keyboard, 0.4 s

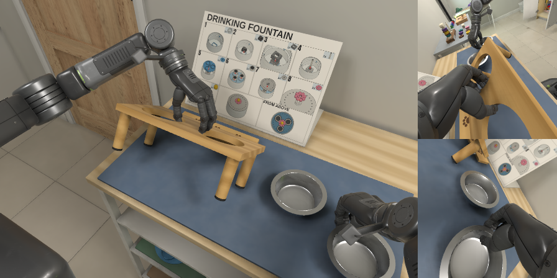R 283 637 338, 0 100 -1, -17 1 98, 8, tips 15 32 124, 21 56 126, 4 56 125, -12 56 122, -28 57 109. L -57 529 565, -10 95 -30, -87 7 49, 48, tips 15 -15 125, 20 -78 126, 4 -78 126, -12 -69 121, -28 -88 110. Base. Camera 681, -2 71 70, 100 2 0

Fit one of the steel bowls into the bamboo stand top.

R> a1 r1 x8 thumb 2 17 -6 index -1 -8 -4 middle 0 -3 -2 ring 0 -4 0 little 0 -5 0 L> a21 f7 s34 i14 l8 x15
